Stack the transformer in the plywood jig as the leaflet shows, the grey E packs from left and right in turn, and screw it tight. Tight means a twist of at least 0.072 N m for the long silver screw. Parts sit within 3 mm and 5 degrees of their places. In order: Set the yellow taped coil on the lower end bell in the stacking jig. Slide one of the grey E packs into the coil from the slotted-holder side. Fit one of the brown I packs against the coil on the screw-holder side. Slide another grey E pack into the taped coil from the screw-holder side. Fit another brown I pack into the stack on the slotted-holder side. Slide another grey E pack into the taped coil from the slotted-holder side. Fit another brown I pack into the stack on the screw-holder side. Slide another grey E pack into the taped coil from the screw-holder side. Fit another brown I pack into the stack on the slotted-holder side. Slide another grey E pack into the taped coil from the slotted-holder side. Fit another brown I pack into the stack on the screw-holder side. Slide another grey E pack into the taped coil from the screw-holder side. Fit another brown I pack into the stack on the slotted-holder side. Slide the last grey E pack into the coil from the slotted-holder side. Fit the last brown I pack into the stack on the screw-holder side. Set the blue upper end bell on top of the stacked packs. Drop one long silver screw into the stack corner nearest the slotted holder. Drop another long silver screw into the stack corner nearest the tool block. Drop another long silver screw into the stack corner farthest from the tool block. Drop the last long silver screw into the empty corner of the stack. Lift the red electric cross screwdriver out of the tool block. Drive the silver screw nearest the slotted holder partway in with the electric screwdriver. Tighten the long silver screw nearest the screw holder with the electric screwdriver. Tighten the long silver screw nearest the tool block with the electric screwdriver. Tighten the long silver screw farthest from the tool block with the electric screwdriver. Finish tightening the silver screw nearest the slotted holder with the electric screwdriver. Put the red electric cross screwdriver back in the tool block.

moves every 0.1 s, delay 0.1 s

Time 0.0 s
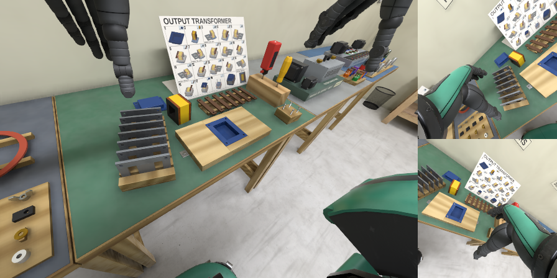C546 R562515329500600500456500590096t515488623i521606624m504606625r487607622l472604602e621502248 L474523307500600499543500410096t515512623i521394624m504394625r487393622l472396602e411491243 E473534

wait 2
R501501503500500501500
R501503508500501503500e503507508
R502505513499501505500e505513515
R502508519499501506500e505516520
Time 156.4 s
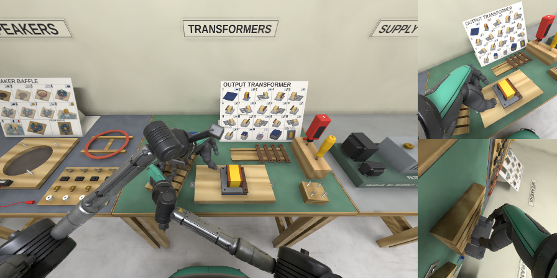C544 R460627342526542587404500529025t515519624i515575626m506544574r490540566l479539559e546601257 L507593327543590494487500401026t515482625i515425626m506457574r490460566l478461560e417590267 E500542

R501502504e503498508
R502505507e504497510
R503506509e504496510
R504506511500499500500e503496509
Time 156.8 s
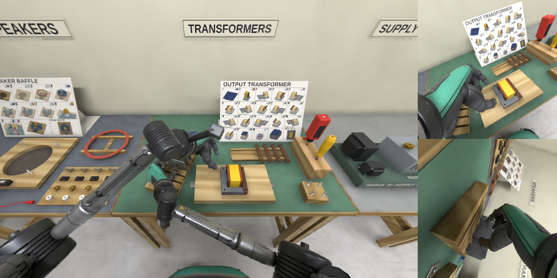C544 R460629344526542587404500529025t515519624i515575626m506544574r490540566l479539559e547599261 L507593327542590494487500401026t515482625i515425626m506457574r490460566l478461560e417590267 E500542

R504506511
R503504509
R502502507
R501500505500500501500
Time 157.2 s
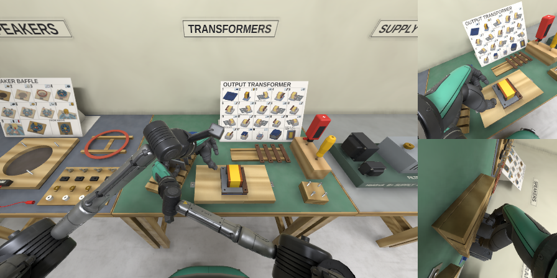C544 R462631348525542587404500528025t515519624i515575626m506544574r490540566l479539559e548598263 L507593327543590494487500401026t515482625i515425626m506457574r490460566l478461560e417590267 E500542

hold
R500500501
hold
Ri499501500
hold
Rt500503500i500497500
Rt500505500i500495500
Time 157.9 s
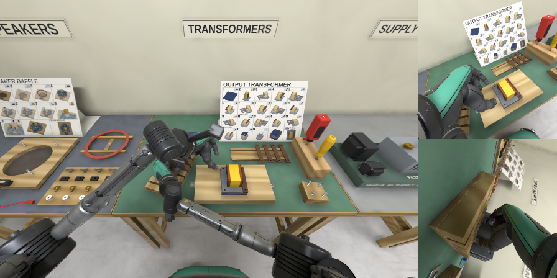C544 R462631349525542587404499528025t515519624i515574625m506544574r490540566l479539559e548598264 L507593327542590494487500401026t515482625i515425626m506457574r490460566l478461560e417590267 E500542

Ri500494500
Rt500499500i500494500
Rt500505499i501494499
Rt501514497i502487496m500500497r500500497l500501498
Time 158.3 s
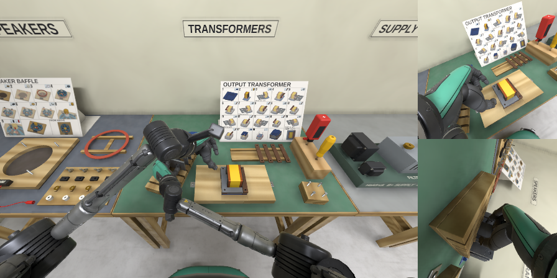C544 R462631349525542587404499528022t515520624i515571626m506544574r490540566l479539559e548598264 L507593327542590494487500401026t515482625i515425626m506457574r490460566l478461560e417590267 E500542

Rt502524494i503480493l501500497
Rt502524494i503479494m500500497r500500497l501501497
Rt502524494i503479494m500500497r500500497l501501498
Rm500500497r500500497l501500498
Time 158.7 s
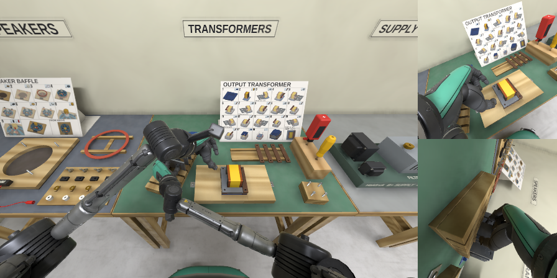C544 R462631349525542587404499528019t515522624i516569625m506544571r490540563l479539556e548598264 L507593327542590494487500401026t515482625i515425626m506457574r490460566l478461560e417590267 E500542

Rm500500497r500500497l500500498
Rm500500497r500500497l500500498
hold
Rt502522494m500500497r500501497l500501498 L499500500
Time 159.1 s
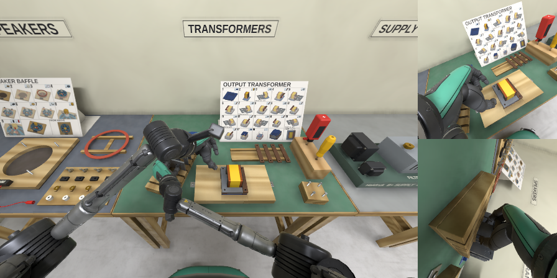C544 R462631349525542587404499528019t515522624i516569625m506544567r490540559l479540554e548598264 L507593327542590494487500401026t515482625i515425626m506457574r490460566l478461560e417590267 E500542

Rt502521494i502480494m500500497 L495500500500501500500
Rt502520495i502481495 L489500500501502501500
Rt502519495i502482495m500501498r499501499l500501499 L478502500501503503500
L467503500501504503500
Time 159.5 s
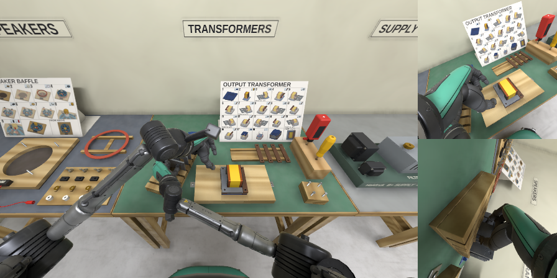C544 R462631349525542587404499528019t515522624i515570625m507544564r490541557l479541552e548598264 L504593327541591494485500401026t515482625i515425626m506457574r490460566l478461560e413589266 E500542

Rt501518495i502483495r500501499 L457504500502505503500
Rt501517496r500501499 L451506499502505504500
L448506498502505504500
R500499500t502519496r500501499 L448506498502504504500
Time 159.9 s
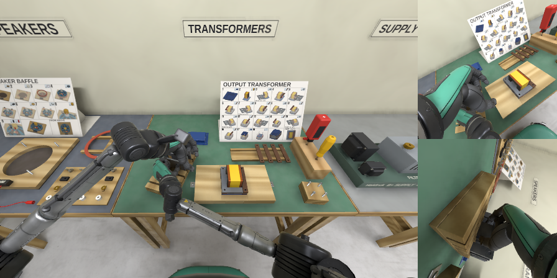C544 R462631349525542587404499528020t515522624i515569625m506545563r490542556l478542551e548598264 L485596327536593494478502403026t515482625i515425626m506457574r490460566l478461560e397582255 E500542

R500498500 L449507498502503504500
R500496500 L449507498501503505500
R500492500 L449507497501502506500
R500488500 L450507497501500507500
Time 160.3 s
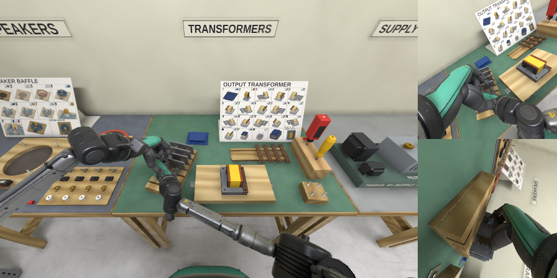C544 R462631349525542587404499528020t516522624i515570625m506545563r490543556l478542551e548598264 L462599327530595495473503404026t515482625i515425626m506457574r490460566l478461560e382567242 E500542

R500482499t499518496 L456506497500500507500
R501477498501500500500 L464504498500500507500
R504473493502502502500 L475503499500499506500
R506471488502503504500 L485502500500499504500
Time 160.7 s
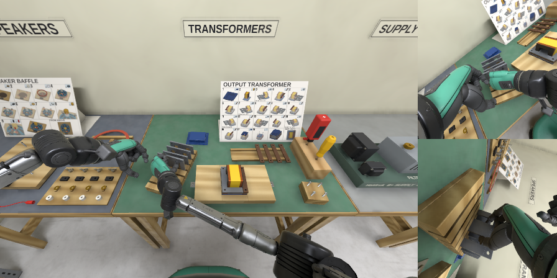C544 R462623348525542587404499528020t516522624i515570625m506545563r490543556l478542551e550598264 L444601326520598496473501404026t515482625i515425626m506457574r490460566l478461560e376553236 E500542

R510470483501505507500 L493501500
R515470483500507509500t500517496i502484496 L498500499
R519474487497508511500
R520477494493508512500e508503493
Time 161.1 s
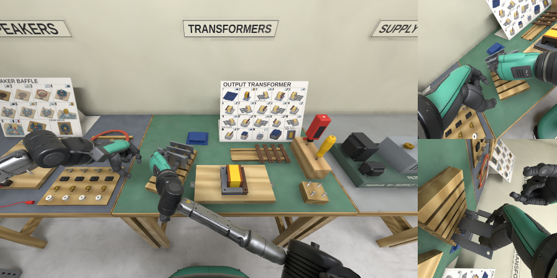C544 R467610342527544585407488536020t516522624i515570625m506545563r490543556l478542551e554601258 L441602326518598496474501403026t515482625i515425626m506457574r490460566l478461560e375552236 E500542

R519482500490508512500e504501497 L500500500
R518484504488508512500e500500499
R517485506487508512500t499516496i502485496e497499502
R515484507488508511500e499497509
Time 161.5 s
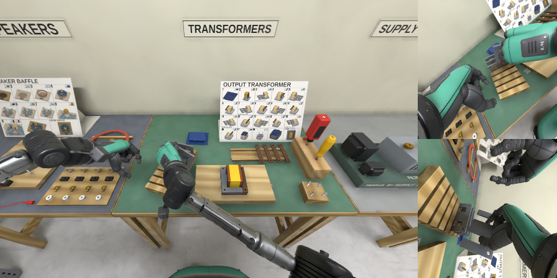C544 R476604342527562574416478549020t516522624i515570625m506545563r490543556l478542551e555601258 L441602326518598496474501403026t515482625i515425626m506457574r490460566l478461560e375552235 E500542

R512485506489507509500e502494515
R510486505491505508500t500517496e505493517
R507489503494504506500e505494514
R504493502496503504500e504495510
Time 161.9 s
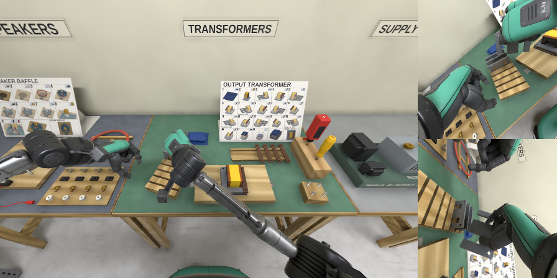C544 R481598344523576561424475560020t515522624i515570625m506545563r490543556l478542551e557599264 L441602326518598496474501403026t515482625i515425626m506457574r490460566l478461560e375552235 E500542

hold
hold
hold
R500499499
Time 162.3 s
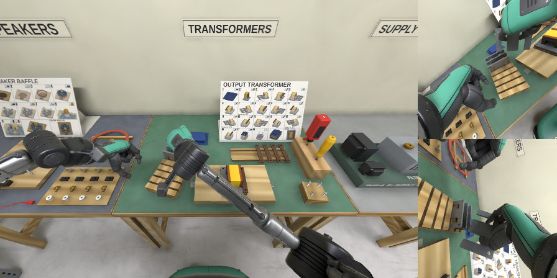C544 R481598344523578559425475562020t515522624i515570625m506545563r490543556l478542551e557598265 L441602326518598496474501403026t515482625i515425626m506457574r490460566l478461560e375552236 E500542

B500499500
B500491500
B501478500
B501464499
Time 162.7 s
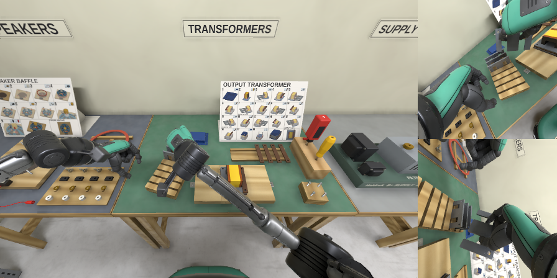C544 R482598344523578559425476562020t515522624i515570625m506545563r490543556l478542551e561598265 L441602326518598496474501403026t515482625i515425626m506457574r490460566l478461560e379552236 E500542

B501456499
B501455499
B501461500
B500473500
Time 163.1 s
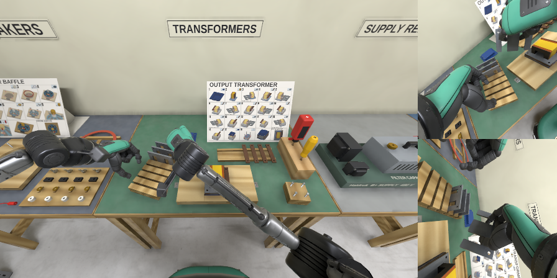C544 R481598344522578559426475562020t515522624i515570625m506545563r490543556l478542551e557598265 L440602326517598496474501403026t515482625i515425626m506457574r490460566l478461560e375552236 E500542

B500489500
hold
hold
hold
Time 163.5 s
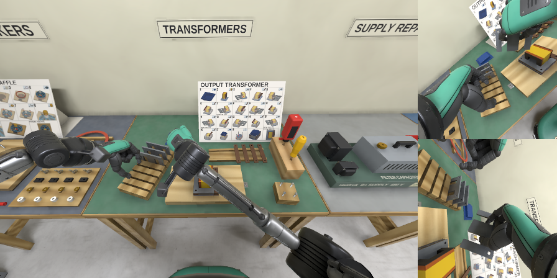C544 R481598344523578559425475562020t515522624i515570625m506545563r490543556l478542551e557598265 L441602326518598496474501403026t515482625i515425626m506457574r490460566l478461560e375552236 E500542

hold
hold
hold
hold
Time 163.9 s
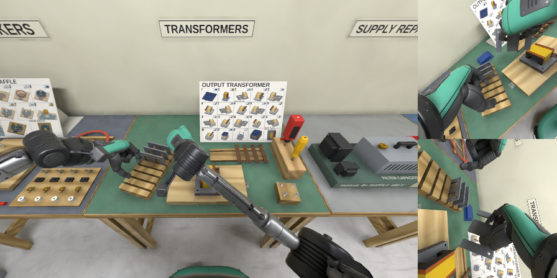C544 R481598344523578559425475562020t515522624i515570625m506545563r490543556l478542551e556598265 L441602326518598496474501403026t515482625i515425626m506457574r490460566l478461560e375552236 E500542

hold
hold
R503499500499500502500e504499502
R507500500497500504500e510498504
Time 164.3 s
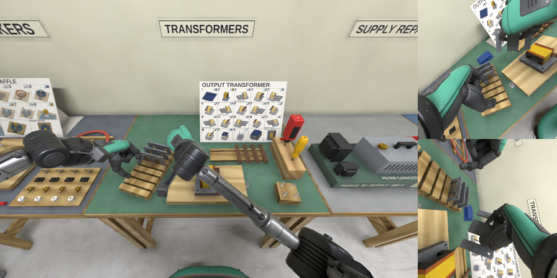C544 R481598344523578559425475562020t515522624i515570625m506545563r490543556l478542551e558598265 L441602326518598496474501403026t515482625i515425626m506457574r490460566l478461560e376552236 E500542

R512501501494501506500t501518495i502484496e516496506
R516502501492502509500e523494507
R521503502489503512500e527494504
R525505502487503514500e525498497
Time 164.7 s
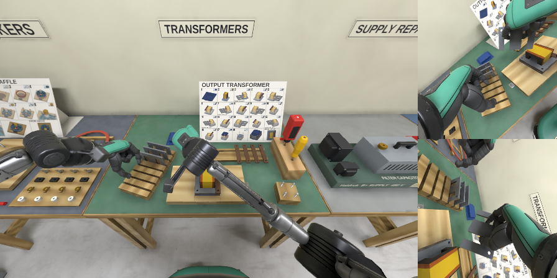C544 R486599344515585550429473566020t515522624i516570625m506545563r490543556l478542551e567596267 L441602326518598496474501403026t515482625i515425626m506457574r490460566l478461560e375552236 E500542

R529505503487504514500t502519495i502482495
R531505503487506513500
R532504503488507513500
R533505502488508512500t501519495
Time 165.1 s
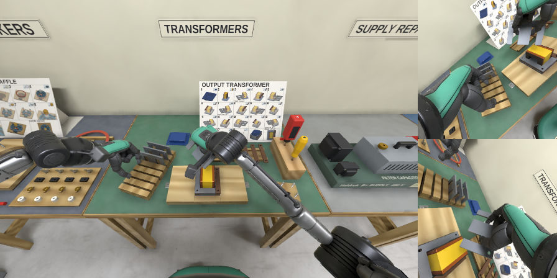C544 R498602345499595532440474576020t516522624i515570625m506545563r490543556l478542551e575596263 L441602326518598496474501403026t515482625i515425626m506457574r490460566l478461560e375552236 E500542

R534506501488510511500
R533507500489511511500
R531509499489512511500
R528511497490513510500
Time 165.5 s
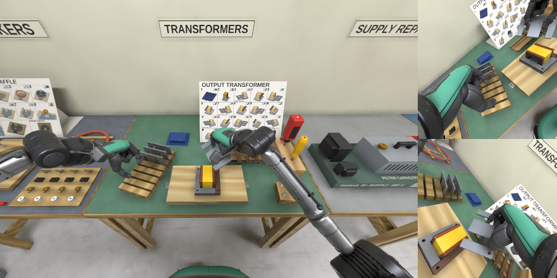C544 R512606345485597517456478587020t515522624i515570625m506545563r490543556l478542551e581597256 L441602326518598496474501403026t515482625i515425626m506457574r490460566l478461560e375552235 E500542

R523513494490513510500
R518515492491513510500
R512518489491514509500
R507521486491514509500
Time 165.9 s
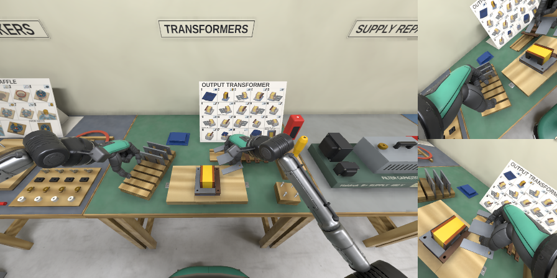C544 R521612342472596507477487596020t515523624i515570625m506545563r490543556l478542551e581600247 L441602326518598496474501403026t515482625i515425626m506457574r490460566l478461560e375552236 E500542

R501523484492513510500
R497524484493511509500
R496523487494508506500
R496520491496505504500
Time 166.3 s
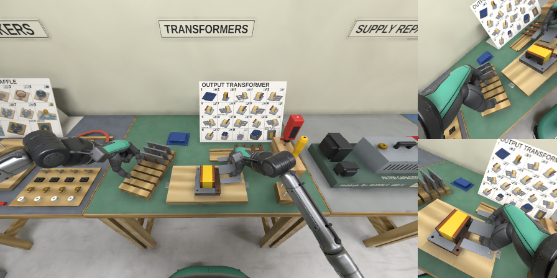C544 R521622335460592502496496600020t515523624i515570625m506545563r490543556l478542551e578603237 L441602326518598496474501403026t515482625i515425626m506457574r490460566l478461560e375552236 E500542

R497513495498503502500
R499507498
hold
hold
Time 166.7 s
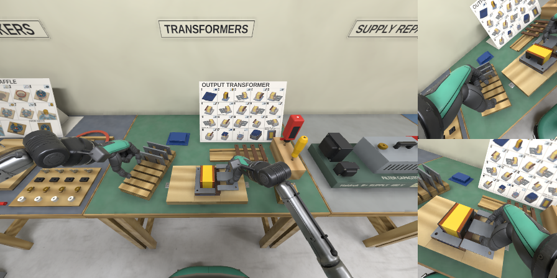C544 R520628334458591501500499600020t515523624i515570625m506545563r490543556l478542551e576603234 L441602326518598496474501403026t515482625i515425626m506457574r490460566l478461560e375552236 E500542

R500499500
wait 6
R499500499
R498502499501501501500
R498503500
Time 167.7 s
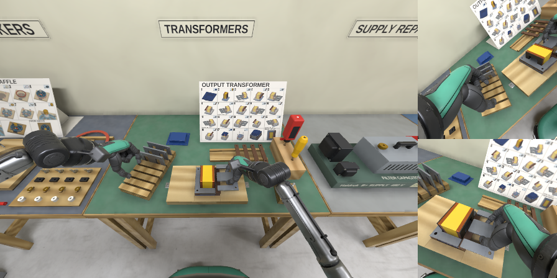C544 R519628334458591501500499600020t515523624i515570625m506545563r490543556l478542551e576603234 L441602326518598496474501403026t515482625i515425626m506457574r490460566l478461560e375552236 E500542

R497502500
R496500500
R495499500
R495499500
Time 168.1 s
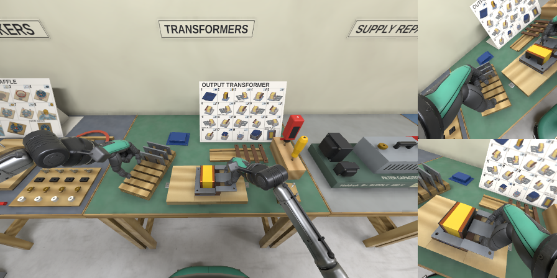C544 R518629334457590502501498600020t515523624i515570625m506545563r490543556l478542551e575604234 L441602326518598496474501403026t515482625i515425626m506457574r490460566l478461560e375552236 E500542

R495499500
R494499499t503518496i502483496
R494499499
R494499499
